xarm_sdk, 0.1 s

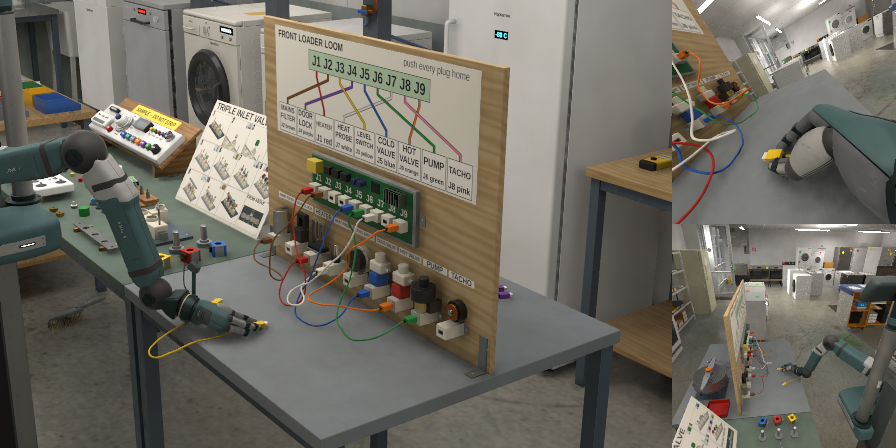R 579 471 11, 18 90 -39, 98 -20 0, 6, tips 15 31 125, 16 60 125, 7 44 68. Base. Camera 2431 -574 995, -78 53 -33, 57 82 -1
arm.set_servo_cartesian([578.8, 471.5, 11.3, -179.6, -67.1, 78.1])
arm.set_gripper_position(53)
arm.move_thumb(15.1, 30.7, 124.5)
arm.move_index(16.1, 60.0, 125.4)
arm.move_middle(6.6, 43.5, 67.5)
base.move(0.0, 0.0, 0.0)

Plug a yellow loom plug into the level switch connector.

arm.set_servo_cartesian([583.3, 474.6, 23.1, -179.5, -67.0, 78.2])
arm.set_gripper_position(0)
arm.move_thumb(16.1, 42.7, 121.5)
arm.move_index(17.1, 50.0, 122.4)
arm.move_middle(6.6, 44.5, 67.5)
